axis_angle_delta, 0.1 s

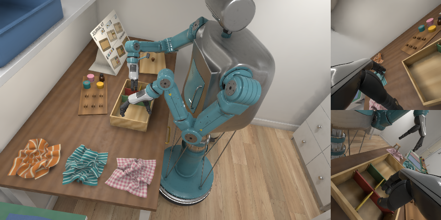R 389 -208 82, -7 -4 -100, 12 99 -5, 22, tips 15 28 124, 21 66 125, 4 65 126. L 401 92 179, -1 0 -100, -100 0 1, 96, tips 15 12 123, 21 -106 124, 4 -106 125. Base. Camera 465 742 853, -20 -69 -70, -98 15 14

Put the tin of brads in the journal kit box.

right position: 1.6 -0.5 1.5; rotation: -0.08 -0.05 -1.00 5.0; gripper: 5.0; thumb: 0.0 -1.6 0.0; index: 0.0 1.6 0.0; middle: 0.0 1.6 0.0
left position: 0.0 0.0 0.0
